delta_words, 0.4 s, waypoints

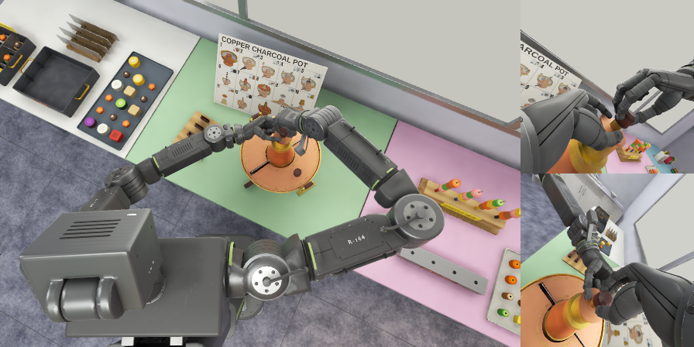R 70 864 365, 0 100 0, -77 0 64, 18, tips 12 23 104, 20 54 105, 5 54 104, -8 33 51, -18 33 46. L 60 895 370, 90 4 -43, -43 1 -90, 15, tips 18 -21 104, 16 -60 105, 5 -37 62, -8 -34 55, -17 -33 49. Base. Camera 1228, 0 96 26, 100 0 0

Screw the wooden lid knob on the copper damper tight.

R down 1 away 1 cw 21 close 15t504523492i498489496m500491496r500500498l500501498 L down 8 tipleft 1 open 1t495502501i496500500m500500499r500500500l500500500 B500500500
